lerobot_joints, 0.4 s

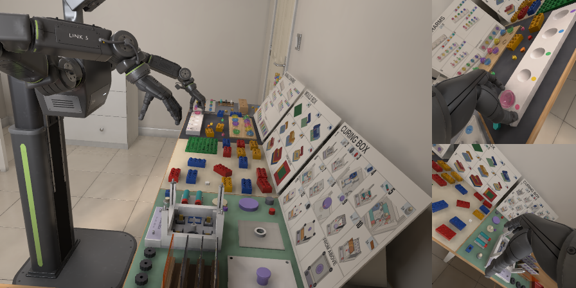R joints 18 116 -5 136 90 -55 49, 397 -312 245, 0 0 -100, 100 0 0, 81, tips 13 -10 103, 18 89 104, 3 90 105, -11 90 102, -24 88 86. L joints 94 90 -113 84 120 -41 -46, 450 529 31, 0 0 -100, -92 39 0, 35, tips 13 -6 104, 13 -71 105, 5 -37 59, -8 -34 53, -18 -34 47. Torso joints 636. Base. Camera 545 -1159 515, 1 93 -36, 100 2 8
{"right_j1.pos": 18.2, "right_j2.pos": 115.9, "right_j3.pos": -5.1, "right_j4.pos": 136.1, "right_j5.pos": 90.2, "right_j6.pos": -55.0, "right_j7.pos": 49.2, "right_grip.pos": 100, "right_thumb_x.pos": 12.5, "right_thumb_y.pos": -10.3, "right_thumb_z.pos": 103.3, "right_index_x.pos": 17.8, "right_index_y.pos": 89.0, "right_index_z.pos": 104.3, "right_middle_x.pos": 3.3, "right_middle_y.pos": 89.6, "right_middle_z.pos": 105.3, "right_ring_x.pos": -10.6, "right_ring_y.pos": 89.9, "right_ring_z.pos": 102.2, "right_little_x.pos": -23.7, "right_little_y.pos": 87.8, "right_little_z.pos": 85.8, "left_j1.pos": 93.6, "left_j2.pos": 90.4, "left_j3.pos": -113.3, "left_j4.pos": 83.9, "left_j5.pos": 119.9, "left_j6.pos": -40.5, "left_j7.pos": -46.5, "left_grip.pos": 43, "left_thumb_x.pos": 12.7, "left_thumb_y.pos": -6.4, "left_thumb_z.pos": 104.1, "left_index_x.pos": 13.0, "left_index_y.pos": -70.5, "left_index_z.pos": 104.9, "left_middle_x.pos": 5.2, "left_middle_y.pos": -37.0, "left_middle_z.pos": 59.5, "left_ring_x.pos": -8.0, "left_ring_y.pos": -34.0, "left_ring_z.pos": 53.1, "left_little_x.pos": -18.3, "left_little_y.pos": -33.6, "left_little_z.pos": 47.1, "t1.pos": 636.2, "forward.pos": 0.0, "left.pos": 0.0, "turn_left.pos": 0.0}

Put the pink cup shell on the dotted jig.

{"right_j1.pos": 18.3, "right_j2.pos": 115.9, "right_j3.pos": -5.2, "right_j4.pos": 136.1, "right_j5.pos": 90.2, "right_j6.pos": -55.0, "right_j7.pos": 49.2, "right_grip.pos": 100, "right_thumb_x.pos": 12.5, "right_thumb_y.pos": -10.3, "right_thumb_z.pos": 103.3, "right_index_x.pos": 17.8, "right_index_y.pos": 89.0, "right_index_z.pos": 104.3, "right_middle_x.pos": 3.3, "right_middle_y.pos": 89.6, "right_middle_z.pos": 105.3, "right_ring_x.pos": -10.6, "right_ring_y.pos": 89.9, "right_ring_z.pos": 102.2, "right_little_x.pos": -23.7, "right_little_y.pos": 87.8, "right_little_z.pos": 85.8, "left_j1.pos": 94.9, "left_j2.pos": 91.3, "left_j3.pos": -111.5, "left_j4.pos": 84.9, "left_j5.pos": 117.1, "left_j6.pos": -43.0, "left_j7.pos": -43.4, "left_grip.pos": 41, "left_thumb_x.pos": 12.8, "left_thumb_y.pos": -9.2, "left_thumb_z.pos": 104.6, "left_index_x.pos": 12.0, "left_index_y.pos": -72.6, "left_index_z.pos": 105.9, "left_middle_x.pos": 5.2, "left_middle_y.pos": -36.3, "left_middle_z.pos": 61.9, "left_ring_x.pos": -8.0, "left_ring_y.pos": -34.0, "left_ring_z.pos": 55.0, "left_little_x.pos": -17.4, "left_little_y.pos": -32.7, "left_little_z.pos": 50.2, "t1.pos": 636.2, "forward.pos": 0.1, "left.pos": -0.1, "turn_left.pos": 0.0}
